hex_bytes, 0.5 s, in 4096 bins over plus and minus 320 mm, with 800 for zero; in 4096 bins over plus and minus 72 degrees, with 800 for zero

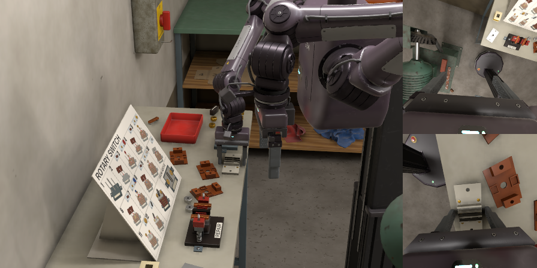R 84 1053 1766, 0 100 0, -99 0 13, 70. L 125 622 1057, 0 100 0, -6 0 100, 110. Base. Camera 1068, -1 47 88, 100 2 0

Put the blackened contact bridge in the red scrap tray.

8BB8166CD8008008005C17FE8037FF800800800000800800800
